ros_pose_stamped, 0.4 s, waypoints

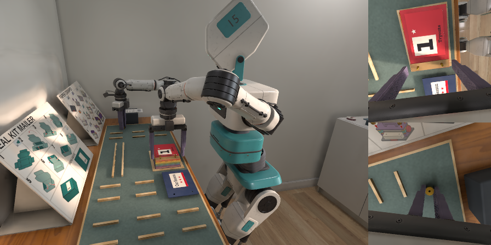R 591 -362 24, 0 0 -100, -38 -92 0, 21. L 386 99 70, 0 0 -100, -100 -3 0, 115. Base. Camera 503 885 505, -21 -91 -35, -98 21 3
right_pose: {position: {x: 0.5912, y: -0.3619, z: 0.0244}, orientation: {x: 0.981, y: -0.195, z: -0.001, w: 0.000}}
right_gripper: {position: 0.0205}
left_pose: {position: {x: 0.3863, y: 0.0989, z: 0.0702}, orientation: {x: -0.717, y: 0.697, z: 0.000, w: 0.002}}
left_gripper: {position: 0.1146}
base: {forward: 0.0000, left: 0.0000, turn_left: 0.000}

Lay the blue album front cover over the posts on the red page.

right_pose: {position: {x: 0.5910, y: -0.3620, z: 0.0245}, orientation: {x: 0.981, y: -0.195, z: -0.002, w: 0.000}}
right_gripper: {position: 0.0127}
left_pose: {position: {x: 0.3781, y: 0.1451, z: 0.0902}, orientation: {x: -0.717, y: 0.697, z: 0.000, w: 0.001}}
left_gripper: {position: 0.1205}
